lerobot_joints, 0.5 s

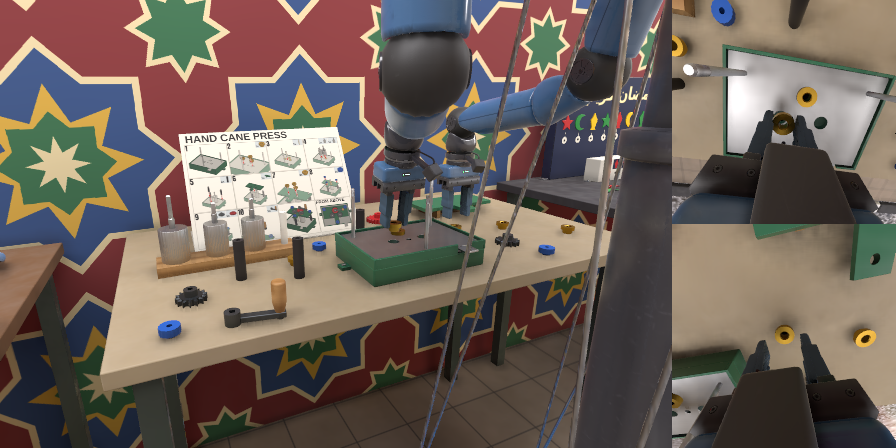R joints -6 8 71 0 -79 6, 469 -176 56, 0 0 -100, -1 -100 0, 46. L joints -30 -11 99 -5 -78 29, 363 75 96, 18 -1 -98, -3 -100 0, 31. Torso joints 845. Base. Camera -348 510 337, 88 -38 -29, -40 -92 -2
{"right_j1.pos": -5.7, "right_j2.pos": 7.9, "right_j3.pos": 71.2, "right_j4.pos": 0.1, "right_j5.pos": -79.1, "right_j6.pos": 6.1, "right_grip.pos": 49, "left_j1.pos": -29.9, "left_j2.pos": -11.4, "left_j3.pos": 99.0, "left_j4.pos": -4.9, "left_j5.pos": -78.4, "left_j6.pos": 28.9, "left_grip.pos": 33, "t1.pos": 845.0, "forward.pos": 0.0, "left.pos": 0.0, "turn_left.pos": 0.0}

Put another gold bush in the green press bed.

{"right_j1.pos": -5.8, "right_j2.pos": 7.7, "right_j3.pos": 71.5, "right_j4.pos": 0.0, "right_j5.pos": -79.1, "right_j6.pos": 6.1, "right_grip.pos": 49, "left_j1.pos": -29.9, "left_j2.pos": -12.0, "left_j3.pos": 96.8, "left_j4.pos": -5.0, "left_j5.pos": -76.2, "left_j6.pos": 30.0, "left_grip.pos": 0, "t1.pos": 845.0, "forward.pos": 0.1, "left.pos": 0.0, "turn_left.pos": 0.0}
